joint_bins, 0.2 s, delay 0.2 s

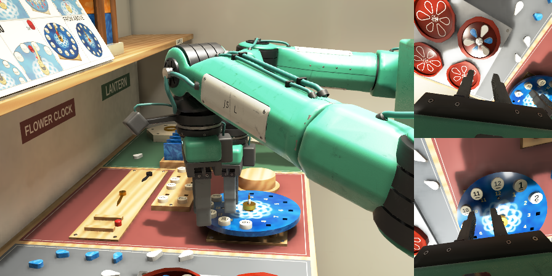R joints 96 -1 -92 90 -84 88 -90, 490 148 66, 0 0 -100, 0 -100 0, 30. L joints 100 66 -86 113 99 -101 -116, 508 352 137, 0 0 -100, 28 -96 0, 36. Torso joints 483. Base. Camera 381 1021 435, 17 -95 -26, -99 -16 -3

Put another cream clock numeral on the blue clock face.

127 145 127 129 127 129 112 70 128 128 128 128 128 128 128 84 128 128 128 128
